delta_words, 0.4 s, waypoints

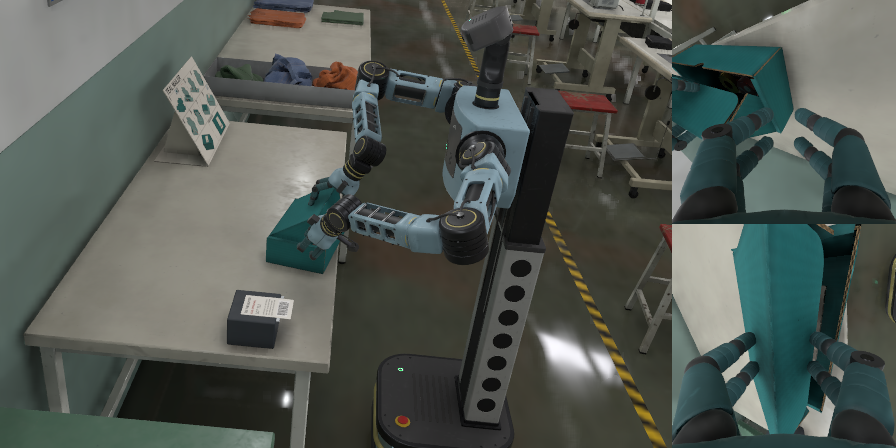R 43 893 1709, -48 87 12, 84 50 -21, 54, tips 19 -36 131, 19 34 131, -19 35 131, -19 -36 131. L 10 900 1516, -34 74 58, -40 44 -80, 21, tips 18 19 131, 19 -19 131, -19 -20 131, -19 19 131. Base. Camera 1807, 4 48 87, 100 -8 0

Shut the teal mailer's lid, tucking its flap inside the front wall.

R right 2 down 5 near 2 tipleft 1 close 15t500503500i500496500m500496500r500506500 L right 0 open 1t500500500i500500500m500500500r500500500 B500500500
